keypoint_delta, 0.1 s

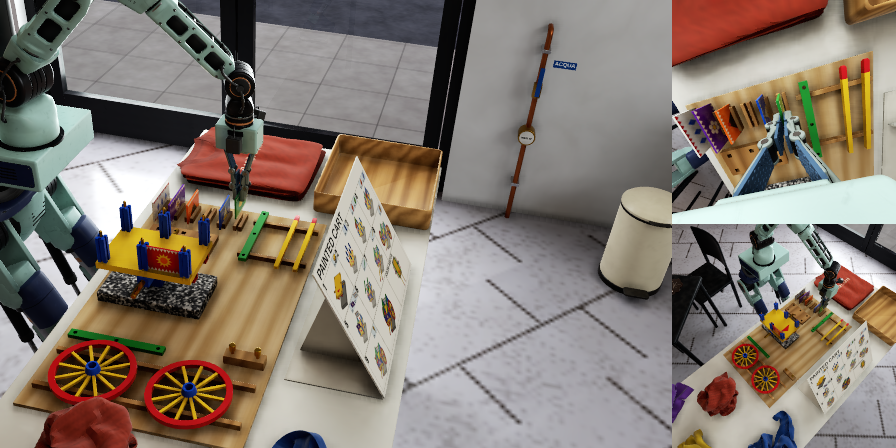R -159 968 1507, 0 100 0, 98 0 -20, 3. Base. Camera 1070, 4 57 82, 100 -7 0

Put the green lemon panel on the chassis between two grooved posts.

R490456485505500500495500499 B500500500
